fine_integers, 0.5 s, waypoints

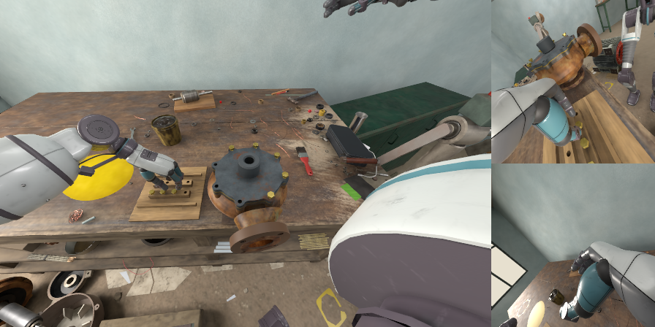R 547 -679 507, 31 87 -38, 94 -34 -2, 84, tips 21 6 153, 30 110 155, 6 110 155. L 624 -46 72, -3 -3 -100, 59 80 -4, 12, tips 22 -35 153, 23 -81 155, 9 -54 93. Base. Head -38 48. Camera 202 -49 557, 52 -42 -74, -62 -78 0
54672,-67913,50726,-17920,-12380,-11830,8387,2103,576,15318,3019,10988,15496,567,11019,15475,62447,-4629,7164,-9769,-29678,538,1235,2165,-3487,15313,2322,-8111,15515,885,-5414,9263,0,0,0,-6696,8373

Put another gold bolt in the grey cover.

54664,-67915,50706,-17919,-12380,-11830,8354,2063,573,15315,3024,11008,15495,547,11087,15476,62527,-4482,4783,-9767,-29685,531,1254,2188,-3420,15317,2262,-8134,15440,883,-5417,9277,9,-1,-2,-6696,8372
